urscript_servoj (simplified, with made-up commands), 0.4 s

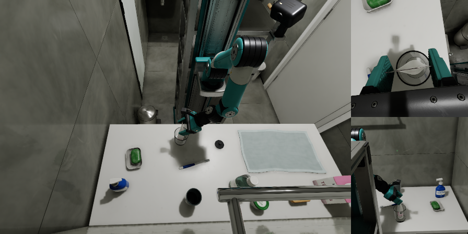R joints 3 34 140 45 2 83, 517 -305 169, 0 -71 -70, -100 0 0, 58. Torso joints 914. Camera 890 -394 915, -51 7 -86, 6 100 4
servoj([0.0577, 0.5883, 2.4481, 0.7921, 0.0363, 1.4548])
rq_move(97)
set_torso([0.914])

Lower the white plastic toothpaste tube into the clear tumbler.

servoj([0.0633, 0.6042, 2.4421, 0.7847, 0.0294, 1.4549])
rq_move(32)
